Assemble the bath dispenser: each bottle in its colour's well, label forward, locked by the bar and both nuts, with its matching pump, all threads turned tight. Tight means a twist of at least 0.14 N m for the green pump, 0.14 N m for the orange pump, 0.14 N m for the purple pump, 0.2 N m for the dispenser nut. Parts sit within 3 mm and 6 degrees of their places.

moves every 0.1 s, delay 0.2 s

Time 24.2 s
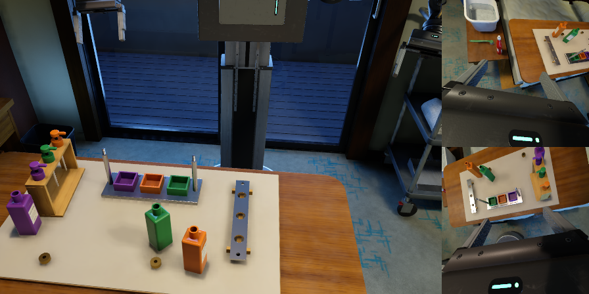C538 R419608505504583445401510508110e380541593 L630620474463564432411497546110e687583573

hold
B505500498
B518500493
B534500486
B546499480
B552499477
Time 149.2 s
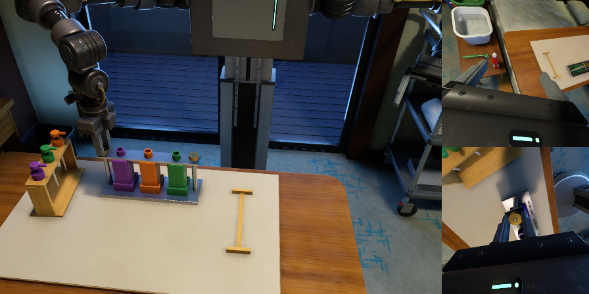C538 R421669461500600499543501590024e384577504 L616620436458564436415497553110e682584530

R499500501500529500500
R499500501500527500500e501497499
R499500501500527500500e501494499
R499500501500526500500
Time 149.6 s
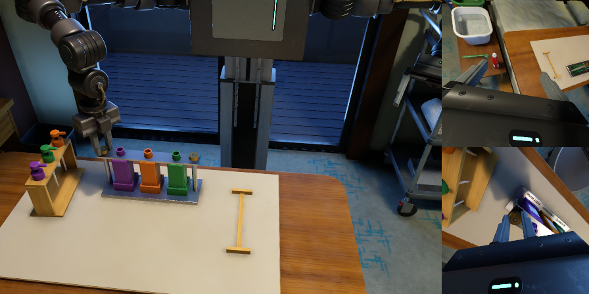C538 R421669461500600499574501567024e384578504 L616620436458564436415497553110e682584530

R499500501500518500500
hold
R500500500
hold
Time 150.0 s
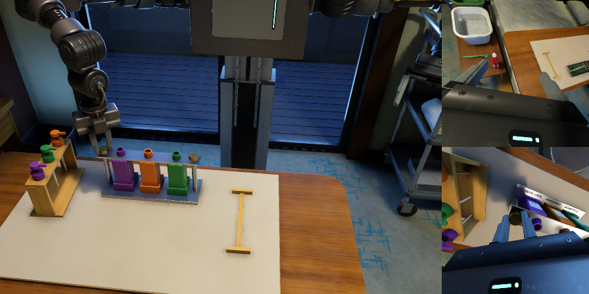C538 R421669462500600499590501544025e384577504 L616620436458564436415497553110e682583530

hold
R500500500500501500511
hold
hold
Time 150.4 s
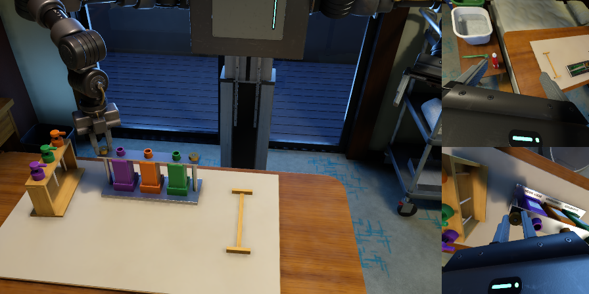C538 R421669462500600499590501544025e384577504 L616620436458564436415497553110e682583530

hold
R500498500
R500495500
R498491500500496501500
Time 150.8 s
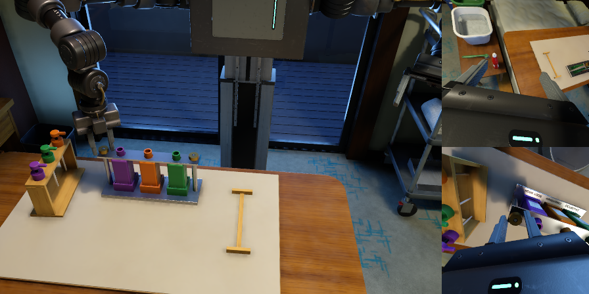C538 R421669462500600499590501543036e384577504 L616620436458564436415497553110e682583530

R495487501501491502500
R492486502503484503520e502486500
R488488503504477503500e507479497
R485490503505471504500e507479497
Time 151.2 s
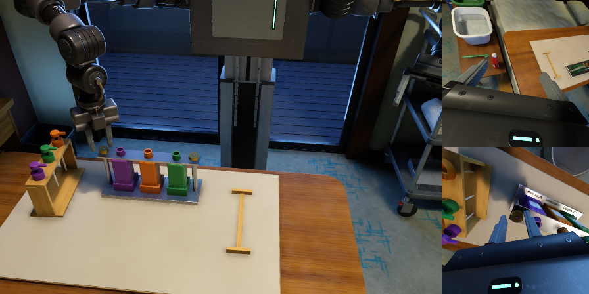C538 R419665462498600500586502550036e384575504 L616620436458564436415497553110e682583530

R483491503505468505500e507483497
R482492502505466506500
R481493502504466507500
R481493502503466507500
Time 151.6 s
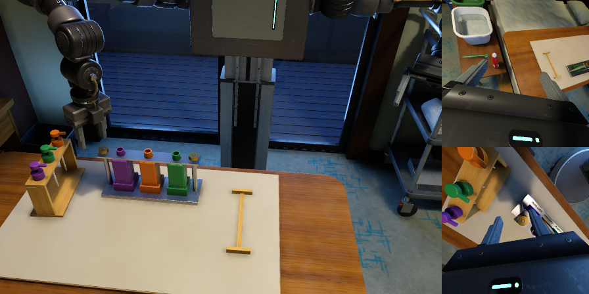C538 R414661463491600504560502580056e386568504 L616620436458564436415497553110e682583530

R482493502502466507500
R482493501502466507500
R482493501501465508500e497491508
R482493500500466508500
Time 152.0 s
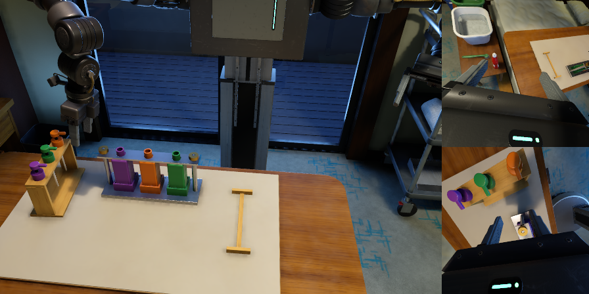C538 R406659463480598501517502599056e386564504 L616620436458564436415497553110e682583530

R482494500500466508500
R483495500499466508500
R483496500497466507500
R483497499496466506500
